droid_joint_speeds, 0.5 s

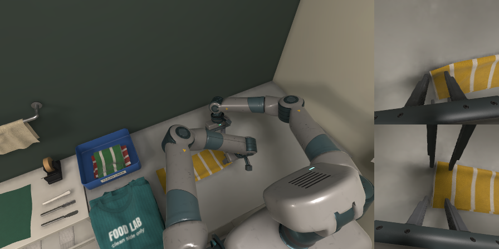R joints 75 27 -96 74 -84 84 -135, 613 -171 31, -31 6 -95, -1 100 7, 45. L joints 85 -14 -118 91 -113 74 113, 501 -172 30, 31 7 -95, 0 100 7, 45. Torso joints 785. Base. Camera 47 241 1119, 56 -23 -79, -42 -91 -4

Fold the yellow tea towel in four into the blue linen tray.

[-0.02, 0.00, -0.01, 0.00, -0.01, -0.02, 0.00, 0.65, -0.02, 0.00, -0.01, -0.02, -0.01, -0.01, -0.01, 0.65, 0.000, 0.000, 0.000, 0.000]
